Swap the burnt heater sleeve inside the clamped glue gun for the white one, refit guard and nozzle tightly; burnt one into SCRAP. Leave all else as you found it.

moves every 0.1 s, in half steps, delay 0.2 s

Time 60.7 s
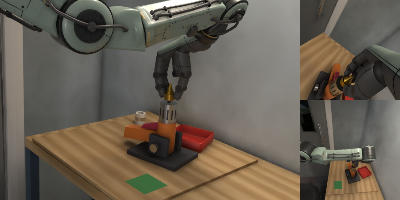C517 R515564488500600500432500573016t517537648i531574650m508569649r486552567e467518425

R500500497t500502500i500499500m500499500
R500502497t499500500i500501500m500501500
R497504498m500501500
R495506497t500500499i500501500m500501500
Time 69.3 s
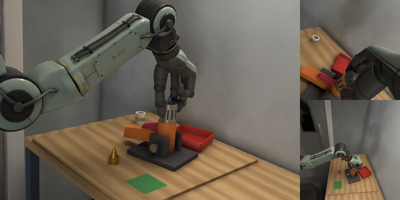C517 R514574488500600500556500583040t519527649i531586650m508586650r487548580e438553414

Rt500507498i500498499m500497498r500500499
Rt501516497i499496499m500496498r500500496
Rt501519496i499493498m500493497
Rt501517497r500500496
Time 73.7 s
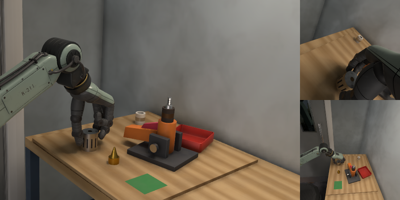C517 R463596491500600500555500584053t519520649i531592650m508592650r487549577e404569398

R503428500m500495500
R508416499i500496500
R517406500500502500500t500502499i500499500m500498499
R530406499t501508499i500497500m500496499r500500497
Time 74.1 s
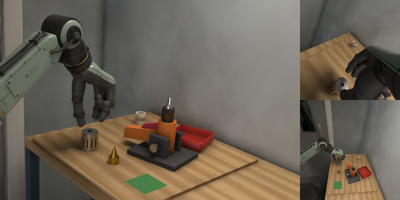C517 R464580491500600500555500584043t519525649i531588650m508587650r487548580e408567403

R543414498499504502500t501500500i500501500m500499500r500500499
R561426497499504502500t501505500i500497500m500497500r500500499
R578440497500504500500t500497501i500500501m500502501r500500502
R589456495500506500500i500499500
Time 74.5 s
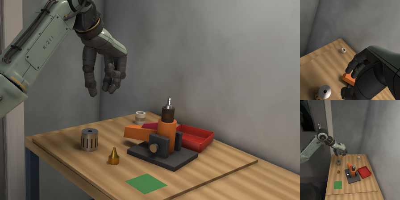C517 R472563490500600500557500582038t520529648i531587650m508584649r487548578e416563411

R593468492500506500500i500501500r500500501
R598476493500506500500m500501500
R598486493500506500500
R598496493500506497500t500499500
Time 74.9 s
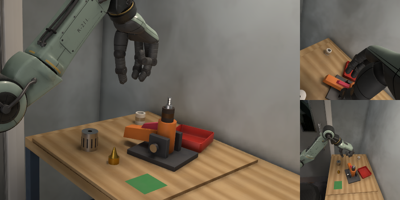C517 R494554489499600500560501580040t520527649i531586650m508586650r487548580e433553418

R589506495500506497500
R561524497501506498500
R531536497
R508526499
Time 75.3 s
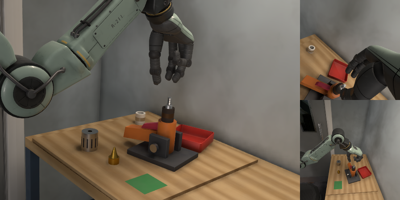C517 R512554488499600499564501577041t520526649i531586650m508586650r487548580e441548419

hold
hold
R500500500
R502506501
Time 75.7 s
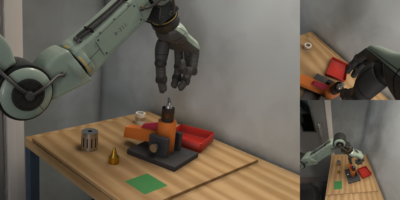C517 R514558488500600500564500577041t520526649i531586650m508586650r487548580e442549418

R500526500
R497546500
R497554500
R500554500t500503500i500498500m500497500
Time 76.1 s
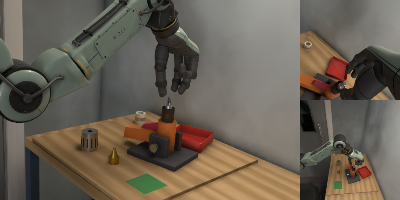C517 R514564488500600500564500577041t520526649i531586650m508586650r487548580e440550416

R501552498t500506500i500495500m500494500
R500542500
R500524500t500505500i500495500m500494500
Rt500505500i500495500m500494500
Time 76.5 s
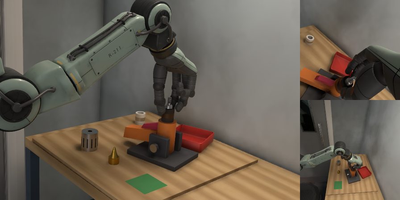C517 R514575488500600500564500577032t520531649i531582650m508581650r487548580e436554414

Rt499500500i500495500m500494500
R500500500i500495500m500499500
Ri500495500m500500499
Ri500495500
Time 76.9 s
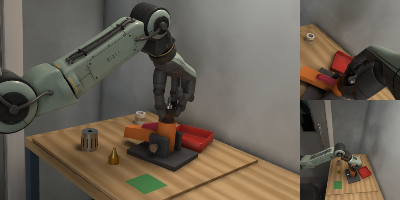C517 R514576488500600500564500577027t520532649i531577650m508577651r487548580e436554414

Rt501506499i500499500m500496499
Rt501512497i499497498m500493498r500500497
Rr500500496
Rt501512497i499495498
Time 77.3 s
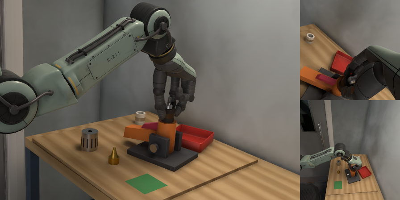C517 R514576488500600500564500577025t519532649i531575650m508577650r487548580e436554414

R500494500t501513497m500494498r500500496
R500474500i499494499
R500452500m499493497r500500497
R500440500r500501497
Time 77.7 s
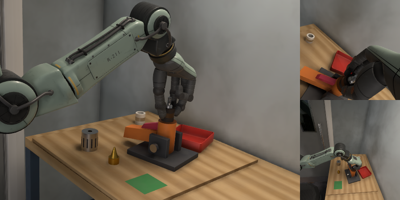C517 R514574488500600500564500577024t519533649i531576650m509576650r487549574e437553414

R500436500t502514497i499493498m499492497r500501497
R502432504500502500500t502515496r500501497
R508436510500506500500r500501497
R515456523500518500500t502516496
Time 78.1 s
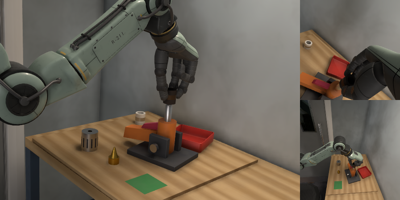C517 R514562488500600500564500576023t519533649i531575650m508576650r487549571e440551416

R523478533499528502500i499492497m500492497r500501498
R527492541499534502500t502516496r500502499
R534500546500536500500
R534508549500536497500r500501499
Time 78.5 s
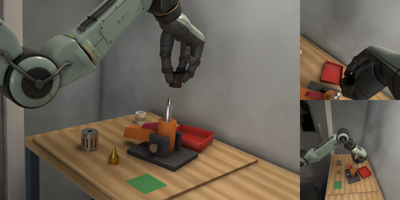C517 R518553493499600500576501565023t519534649i531575650m508576650r487551568e444545423

R536516550500536497500
R535526551501534498500
R535538551501534498500
R530562544500532497500
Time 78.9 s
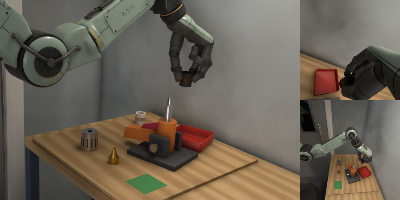C517 R527557506499600500592501539023t519533649i531575649m508576650r487552567e446535434

R524584532500528497500
R513598519501520498500
R508598510502512497500
R502582504502508497500
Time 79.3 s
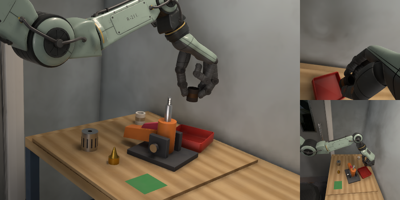C517 R532571513499600499598501521023t519534649i531575649m508576650r487552567e447529439

R500560500501504498500
R498532499
hold
hold
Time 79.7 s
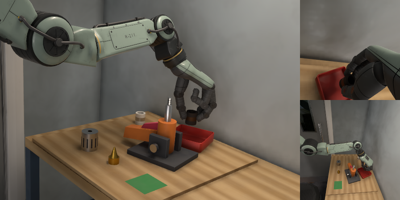C517 R532586514499600500599501516023t519533649i531575649m508576650r487552567e446529440

hold
R500524500
R500548500
R500550500
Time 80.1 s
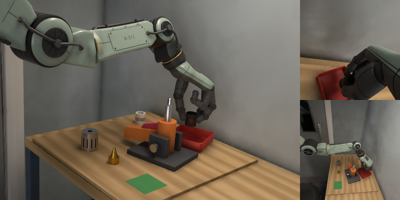C517 R532587514500600500599500516023t519533649i531575649m508576650r487552567e446529440

R500538500
R500528500
R500520500t501512497i499494499m500494498
R500512500t500504499i499498499m500498499
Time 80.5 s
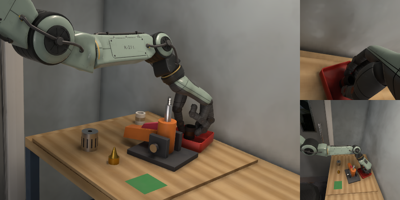C517 R532597514500600500599500516023t519533649i531575649m508576650r487552567e446528441

R500506500t500499500i500501500m500501500
hold
Ri500501500m500501500
Rt500499500i500501500m500501500
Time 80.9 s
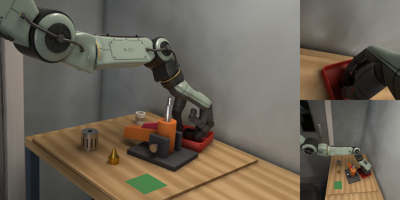C517 R532600514500600500599500516026t519532649i531576650m508577650r487552567e447527441

Rt500497500i500503500m500503500
Rt500495500i500506500m500507500r500498504
Rt500496500m500506500r500497507
Rt500499500r500497509
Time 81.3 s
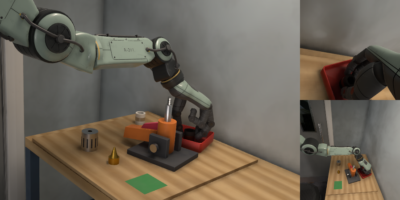C517 R532600514500600500599500516032t519529649i531580650m508580650r487551568e447527441

R500494500r500498507
R500474500r500500505
R497450500500498500500t500499500i499503500m500502500r500500503
R488434511500490500500r500500502
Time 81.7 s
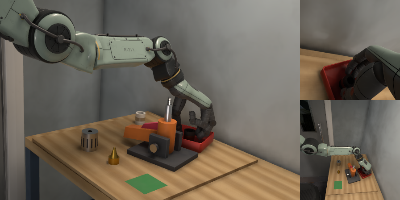C517 R532599514500600500599500516037t519528649i531583650m508584650r487548577e447527441

R474430523500482500500
R452448544500476500500r500500501
R435466562499474502500
R424478569499472502500
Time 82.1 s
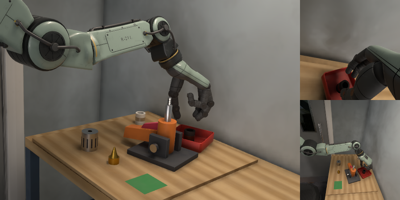C517 R526584519500600501596499528040t519527649i530586650m508586650r487548579e443532440

R423482571500472500500
R424488569500472500500
R424492569500470500500
R426502567502468501500
